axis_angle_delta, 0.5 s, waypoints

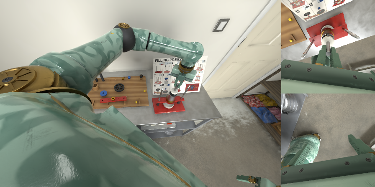R 351 -449 843, 0 0 -100, 0 -100 0, 110. L 513 113 1049, 0 -1 -100, 18 -98 1, 13. Base. Head 40 55. Camera 88 46 1481, 44 37 -82, 64 -77 0

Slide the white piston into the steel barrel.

right position: 0.0 0.0 0.0
left position: -0.2 0.0 -0.9; gripper: 0.0
base: 0.0 0.0 0.0
